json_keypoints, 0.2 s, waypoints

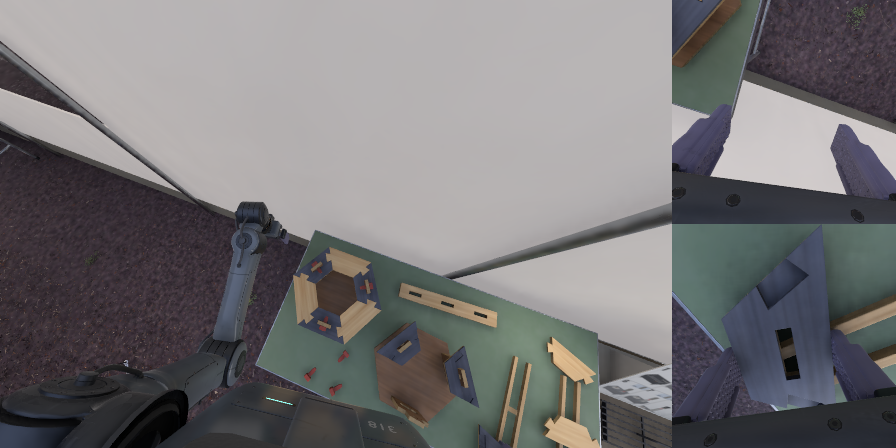R -142 -615 808, -1 -1 -100, 86 -52 0, 81. L 410 284 1011, 0 0 -100, 0 100 0, 94. Base. Camera 214 11 1790, 35 7 -93, 19 -98 0
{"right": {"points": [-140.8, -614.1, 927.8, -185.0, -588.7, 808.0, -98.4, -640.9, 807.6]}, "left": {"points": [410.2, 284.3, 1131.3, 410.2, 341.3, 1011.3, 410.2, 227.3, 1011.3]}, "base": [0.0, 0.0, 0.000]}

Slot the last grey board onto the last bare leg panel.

{"right": {"points": [-140.9, -613.4, 927.8, -179.4, -591.5, 807.9, -104.2, -636.9, 807.7]}, "base": [-0.1, 0.0, 0.000]}
